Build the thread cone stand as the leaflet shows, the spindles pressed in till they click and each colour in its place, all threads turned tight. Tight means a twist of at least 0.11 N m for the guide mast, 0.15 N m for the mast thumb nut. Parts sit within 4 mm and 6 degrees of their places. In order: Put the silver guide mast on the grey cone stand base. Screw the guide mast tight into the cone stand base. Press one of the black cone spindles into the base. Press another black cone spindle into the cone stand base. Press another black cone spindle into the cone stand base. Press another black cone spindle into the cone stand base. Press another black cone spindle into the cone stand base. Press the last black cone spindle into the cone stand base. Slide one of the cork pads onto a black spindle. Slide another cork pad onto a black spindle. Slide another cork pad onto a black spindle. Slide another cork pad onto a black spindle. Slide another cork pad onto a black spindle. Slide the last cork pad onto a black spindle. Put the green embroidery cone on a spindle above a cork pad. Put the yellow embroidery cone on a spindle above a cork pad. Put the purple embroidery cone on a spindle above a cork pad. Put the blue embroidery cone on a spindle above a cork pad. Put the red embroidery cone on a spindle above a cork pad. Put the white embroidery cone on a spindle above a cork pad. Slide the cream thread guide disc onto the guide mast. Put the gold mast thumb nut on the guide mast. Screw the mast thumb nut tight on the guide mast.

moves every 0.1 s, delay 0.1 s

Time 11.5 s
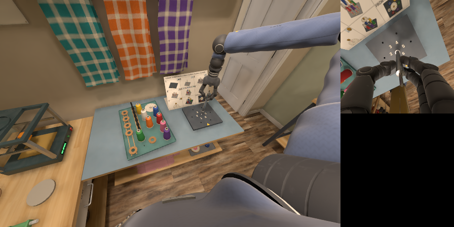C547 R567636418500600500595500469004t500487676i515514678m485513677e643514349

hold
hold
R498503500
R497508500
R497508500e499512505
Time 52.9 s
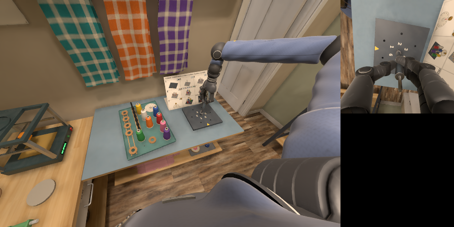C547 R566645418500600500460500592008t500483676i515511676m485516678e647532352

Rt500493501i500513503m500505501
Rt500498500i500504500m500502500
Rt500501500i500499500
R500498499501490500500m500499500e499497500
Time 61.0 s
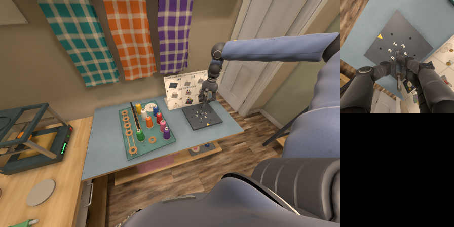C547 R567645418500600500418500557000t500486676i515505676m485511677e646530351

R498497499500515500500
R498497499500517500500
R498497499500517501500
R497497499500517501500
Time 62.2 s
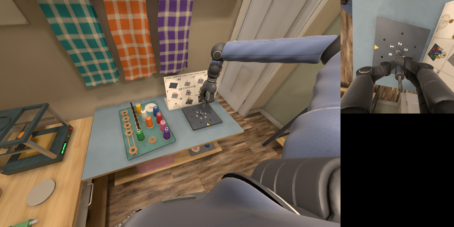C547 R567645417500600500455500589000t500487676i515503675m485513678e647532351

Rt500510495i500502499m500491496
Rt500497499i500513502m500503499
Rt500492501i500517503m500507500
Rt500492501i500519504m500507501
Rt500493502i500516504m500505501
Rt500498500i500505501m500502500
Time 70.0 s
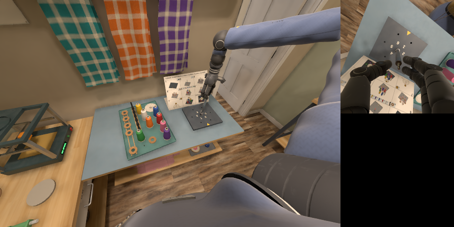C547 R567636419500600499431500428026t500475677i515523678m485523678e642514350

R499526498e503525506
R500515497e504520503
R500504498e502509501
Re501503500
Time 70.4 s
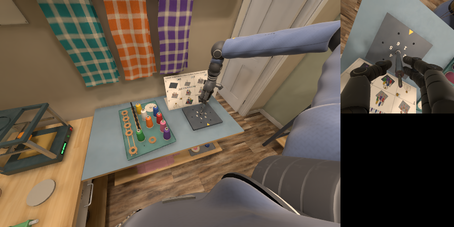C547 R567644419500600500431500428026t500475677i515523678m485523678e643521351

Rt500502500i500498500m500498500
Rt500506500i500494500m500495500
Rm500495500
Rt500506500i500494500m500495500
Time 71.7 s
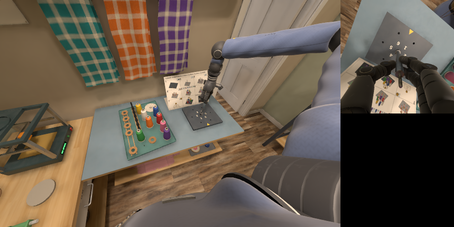C547 R567644419500600500431500428002t500487676i515513678m485511677e644521351

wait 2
R499498498500508500500
R499498498500516500500t500521490i500482493m500485494
R499498498500519500500t500524488i500481492m500483493
R499498498500519500500t500526486i500479491m500482492
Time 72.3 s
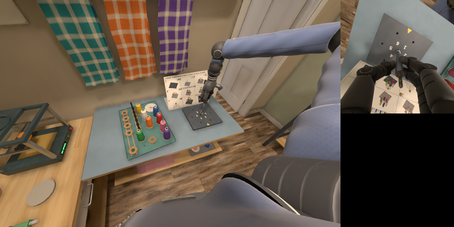C547 R567644419500600500421500439001t500487676i515511678m485511677e644522351

R499498498500519500500
R499498498500519500500i500481491
R498498498500520500500e501502500
R498498498501520500500
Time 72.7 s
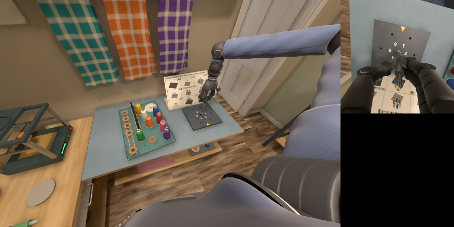C547 R568644419500600499407499463001t500487676i515509677m485511677e645523351

R498498498501520500500
R498498499500520500500
R498498499500520500500
R498497499500520500500
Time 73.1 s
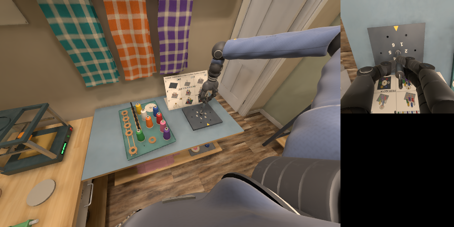C547 R568644419500600500400500494000t500487676i515506677m485512678e645525351

R498497499500520500500e499501501
R498497499500518500500
R497497500500512500500
hold
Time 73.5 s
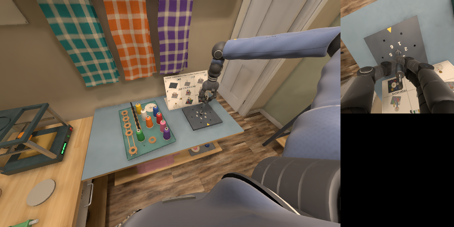C547 R568644418500600500402500518000t500488676i515504676m485513678e646525351

hold
R498497500500508500500
R498497500500516500500
R497497500500520500500
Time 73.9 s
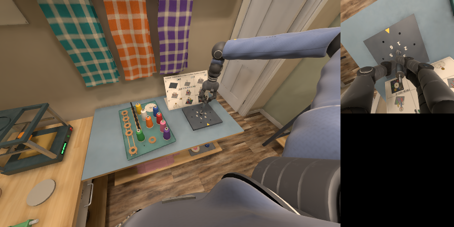C547 R568644418500600500404500526000t500488676i515504676m485513678e646526351

R497497500500520500500
R497496500500520500500e499500501
R497496500500520500500e499500501
R497496501500520500500e500502501
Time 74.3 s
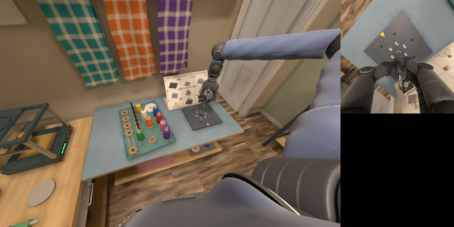C547 R567644418500600500415500553000t500488676i515501675m485513678e646526351

R498496501500519501500e501504500
R498496501500512501500e500502500
hold
hold
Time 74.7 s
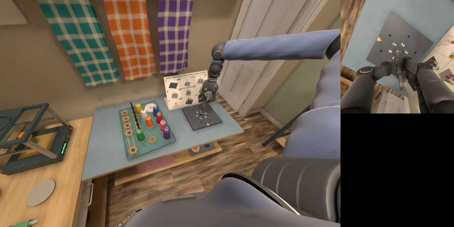C547 R567644418500600500428500569000t500488676i515500674m485514678e646526351

hold
Rt500521489i500495496m500482492
Rt500508495i500507500m500493496
Rt500492500i500517503m500506499
Rt500486501i500518503m500510500
Rt500485502i500524505m500511501
Rt500491501i500524504
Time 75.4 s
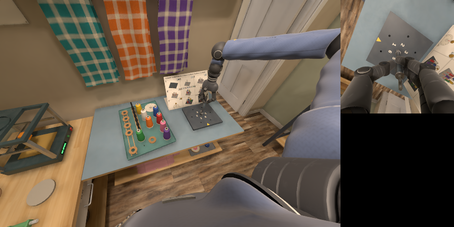C547 R567644418500600500428500569016t500479676i515513676m485521678e646526351

Rt500497500i500511502m500503500
Ri500502500m500500499
Rt500501500i500497500m500499500
Ri500497500
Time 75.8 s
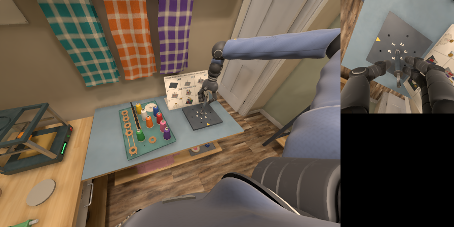C547 R567644418500600500428500569030t500473676i515527678m485525678e646526351

Ri500498500
hold
hold
R499480498
R499462498
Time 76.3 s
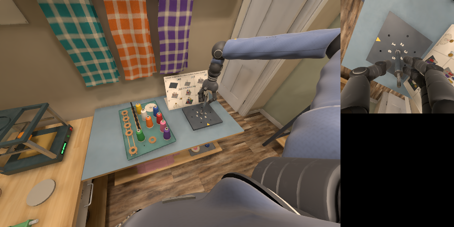C547 R567643418500600500428500570028t500474677i515525678m485525678e647525350

R499451498
R497451497e498481496
R487460495e489471501
R475473492499499499500e483473507
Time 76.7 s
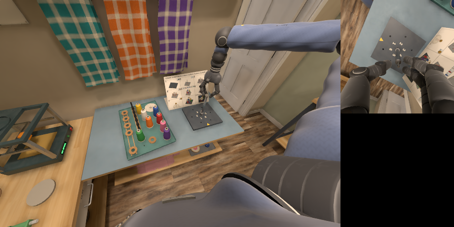C547 R566624418499600501428499570028t500474677i515525678m485525678e646516348

R462490489499495499500t500505499i500496499m500496499e479484514
R453503486500492500500t500502500i500497500m500498500e475492519
R450510484500491500500t500506498i500495498m500495498e472496522
R450512483500491500500t500499500i500501500m500501500e469497523
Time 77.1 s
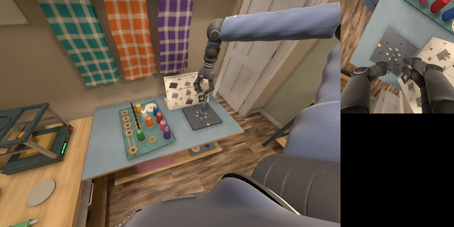C547 R549621413500600500423500563023t500477676i515522678m485522678e635510356

R449512484500491501500t500499501i500500501m500500501e469498522
R450513484500491501500t500498501i500501501m500501501e468500522
R450513484500490501500e466502522
R450513483500490501500e464503522
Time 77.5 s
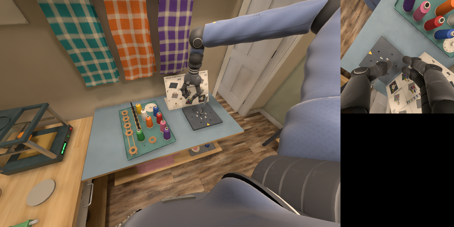C547 R528628406501600500415501552023t500476677i515522678m485522678e619509366

R450513484500491501500e463503521
R450513484500491501500e460505521
R450513484500490501500e459504519
R450512484500490501500
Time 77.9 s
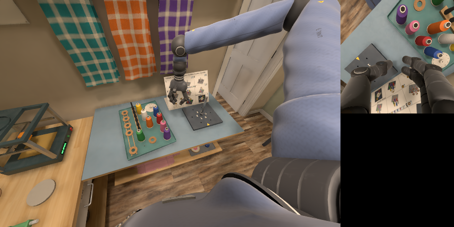C547 R504635399501600500407501537023t500477677i515522678m485522678e601509375

R449513484500491501500
R450513484500491501500e455508516
R450513484500491501500e453506514
R450513484501490501500e453508512
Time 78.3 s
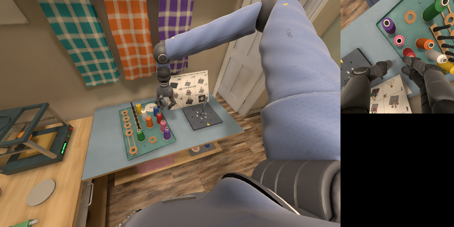C547 R485640394500600499403500526023t500477677i515522678m485522678e580510382

R450514483501490500500e452510511
R450513484500491500500e451510509
R450513484500491501500e452511507
R450513484500491501500e453512505
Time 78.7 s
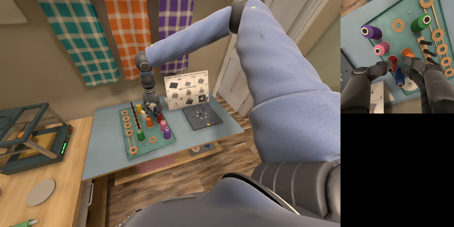C547 R463647387501600499401501512023t500477677i515522678m485522678e558514386

R450514484500490501500e452512503
R453515485501491501500
R463517488501494501500
R476517491
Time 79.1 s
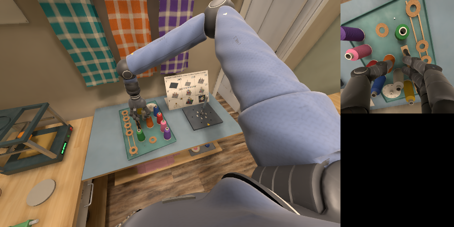C547 R441655381500600500400500497023t500477677i515522678m485522678e538519387

R489510495
hold
R500499499
R500499499500499500500
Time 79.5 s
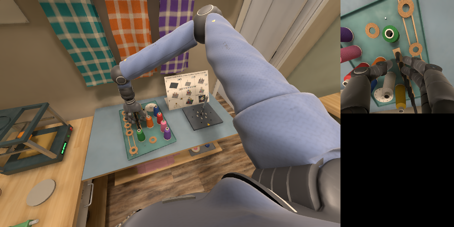C547 R439658380500600500400500497023t500477677i515522678m485522678e535521387

hold
hold
R500514498
R501530498e493520503
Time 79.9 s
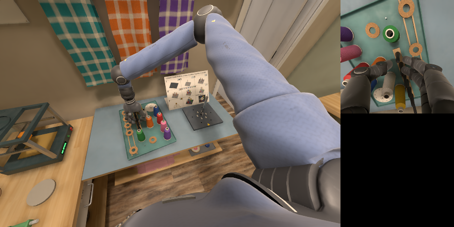C547 R438658380500600500400500496023t500477676i515522678m485522678e535523388

R500538498
R499537499
R500531499
R500521499
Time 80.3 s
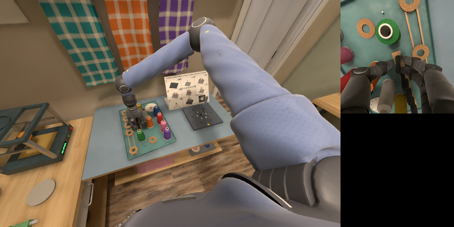C547 R439675380500600499400500496023t500477676i515522678m485522678e531534389

R499510498
hold
hold
Rt500504500i500496500m500496500
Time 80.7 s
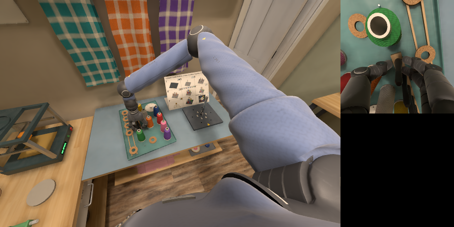C547 R439679379500600499400500496023t500477676i515522678m485522678e531536389

R500499499t500505500i500495500m500495500
Rt500505500i500495500m500495500
Rt500505500i500495500m500495500
Rt500502499i500498499m500498499
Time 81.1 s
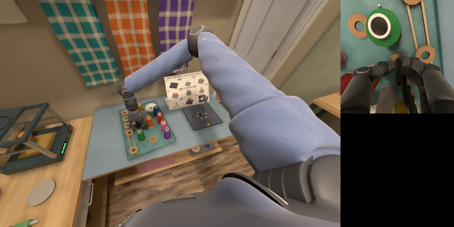C547 R439679380500600500400500496013t500481677i515517678m485517678e531536389

Rt500511495i500491496m500491496
R499496499t500520490i500485493m500485493
R499481499t500523489i500483493m500482493e502488499
R500464499t500522489i500482493m500483493e504475497
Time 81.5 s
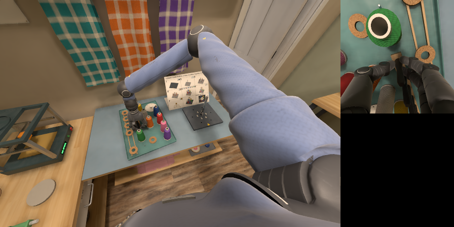C547 R439678379500600500400500496006t500485675i515514677m485514677e532534389

R502452499m500483493e509468496
R506449502e515469496
R515452508t500521490e525471497
R525458514500501500500e533475497
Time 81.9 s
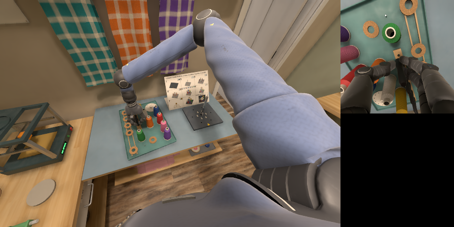C547 R441658381499600500400499496006t500486675i515514677m485514677e539519387

R534469520500502499500e539482498
R540480523499503499500e541489498
R543489525499504499500t500519491i500483493m500484494e542494498
R544495526500504500500e542499498
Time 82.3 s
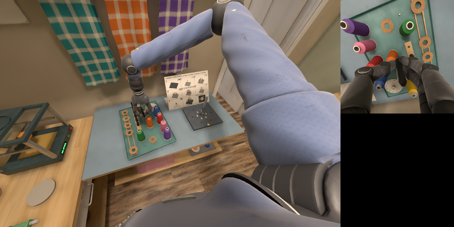C547 R457646390499600500400499500006t500486675i515514677m485514677e557513386

R544498526500503500500i500484493m500485494e541501497
R545500526500503499500e540504497
R545501526500503499500t500518492e538504496
R545501526500504499500i500485494e538502494
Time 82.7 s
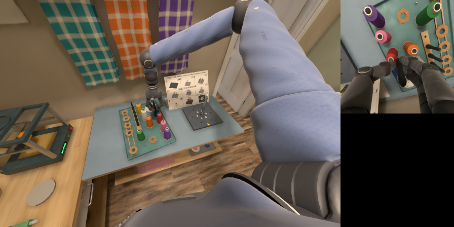C547 R476646402499600500400499505006t500486675i515514677m485514677e575513384

R545501526500504500500e537504493
R545500525501503500500e535506493
R545500526501503499500t500517492m500486494e533506493
R544500526500504499500i500486494m500487494e531504492
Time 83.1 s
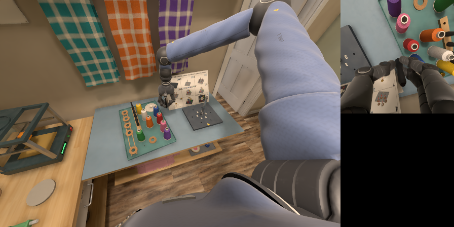C547 R496647414499600500400499510006t500485675i515514677m485514677e591514380

R545501526500504499500e528505492
R545501526501503500500
R544501525501503500500e533519492
R545500525501504499500e529520493
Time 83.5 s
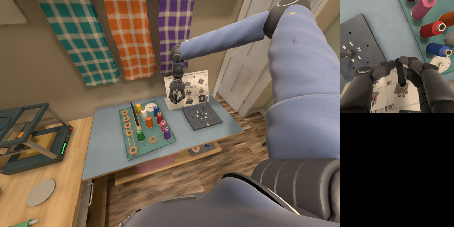C547 R516648426499600500401499515006t500485675i515514677m485514677e605518376

R546501524500504499500e525513492
R546500522500503499500e523508491
R548500518501503499500e524506489
R549500513501503500500e526505487
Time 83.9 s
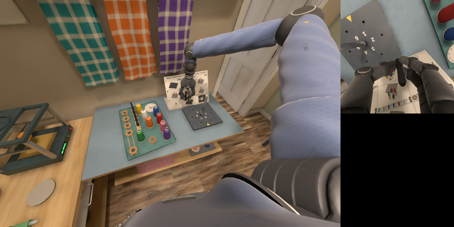C547 R539649437500600500402500521006t500485675i515514677m485514677e616522371

R551500507500504500500e529506485
R552500501500504499500e529507484
R551501492501503499500e533507480
R550501485501503499500e536508476
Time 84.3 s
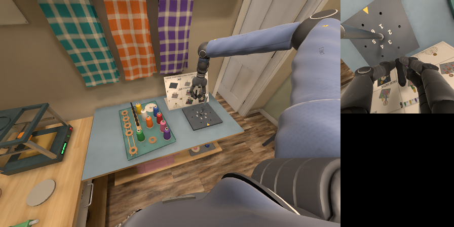C547 R559650439499600499403500525006t500485675i515514677m485514677e631524363

R548502480500503500500e537510474
R546508477500504500500e535513474
R541519478e531521477
R534527481500501499500e525529482
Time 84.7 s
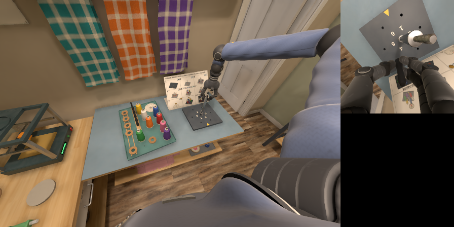C547 R580654431499600500405499530006t500485675i515514677m485514677e647529351

R522530488
R509526495
R502515498
hold
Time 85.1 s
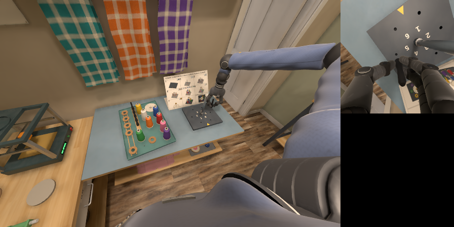C547 R588666427500600500405500531006t500485675i515514677m485514677e650536349

R499497498500501500500
hold
hold
R500511496e501514501
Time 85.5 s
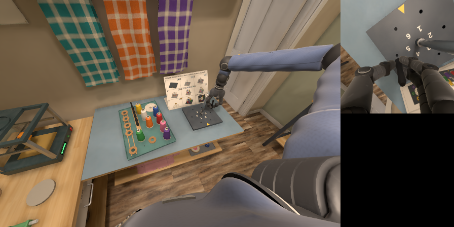C547 R588666427500600500405500531006t500485675i515514677m485514677e650536349

R501521493e504520499
R501521494
R499513497
R499511498
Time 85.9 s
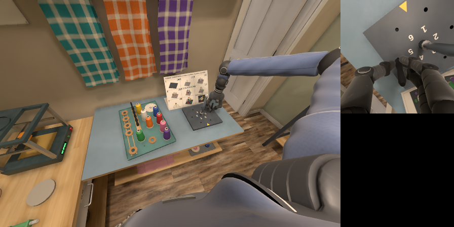C547 R588674425500600499405500531006t500485675i515514677m485514677e650542349

R500511498
R501512498
R501511499
R500509498
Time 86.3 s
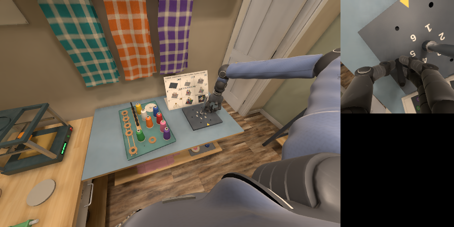C547 R589679425500600500405500531006t500485675i515513676m485513676e650544350

R500507498t500521490i500485494m500485494
R500501498t500523489i500483493m500484493
R500494498
R500493498m500483493
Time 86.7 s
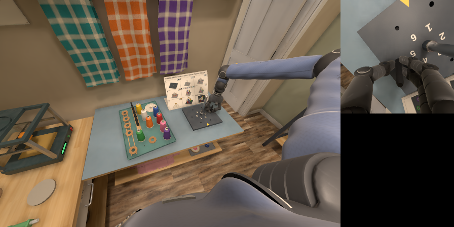C547 R589678425500600500405500531006t500485675i515514677m485514677e651544349

R499494498
hold
Rt500520490i500484493m500484493
Rt500515493i500488495m500488495
R499494499t500505498i500496499m500496499
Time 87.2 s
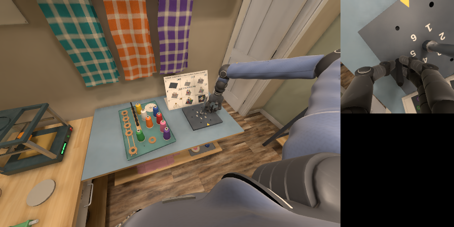C547 R589678424500600500405500532006t500485675i515514677m485514677e651544348

R499493499t500499500i500501500m500501500
R499493499t500498500i500502500m500502500
R499490499t500497499i500503499m500503499
R499477498t500497500i500503500m500503500e501492498
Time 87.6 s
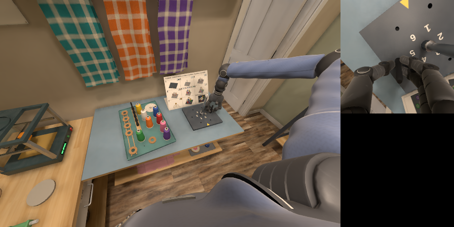C547 R589676425500600500405500531011t500483676i515516677m485516677e651544348

R500462498t500497500i500503500m500503500e503487495
R500451498t500497501i500503501m500503501e505486493
R500445498t500497501i500503501m500503501e506486492
R497442499e503485495
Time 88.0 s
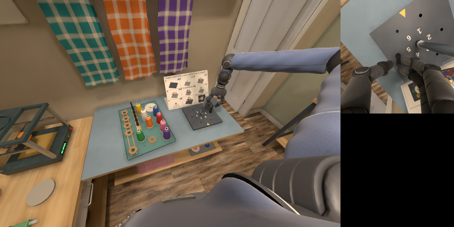C547 R589656425500600501405499531018t500479676i515520678m485519678e654537344

R494444501e498482499
R484449506499499500500t500499500i500501500m500501500
R472455511499498499500t500498500i500502500m500502500
R460468517499495499500e467472527
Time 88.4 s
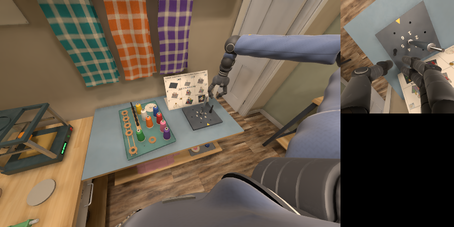C547 R582635428499600501405499530021t500477676i515521678m485521678e651529346

R453483520499493499500t500499500i500501500e459472532
R450494520500492499500e458482532
R448502519500491500500e459492531
R447505514500491501500e460497529
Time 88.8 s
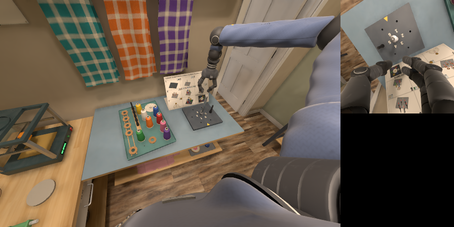C547 R562632437500600499402501518023t500476676i515522678m485522678e633519360

R446506509501492501500e462499526
R446507502501492500500e462500524
R445507496501491500500e464501521
R445508489501491500500e468503518
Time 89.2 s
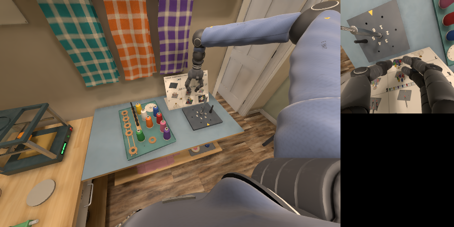C547 R538635439500600499400500505023t500476676i515522678m485522678e616518371

R447507485501492501500e470503516
R448507481500492501500e470503515
R449507476500491501500e470504514
R450507475500491500500e470504513
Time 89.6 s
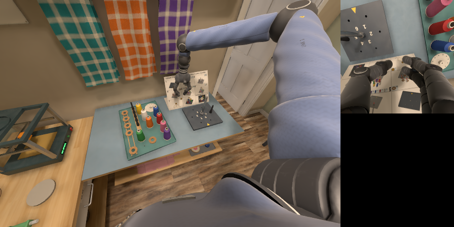C547 R516639432500600500400500492023t500476676i515522678m485522678e603518377

R450507474500491500500e468505513
R449508474500492501500e468504512
R450508475500492501500
R451507475500491500500
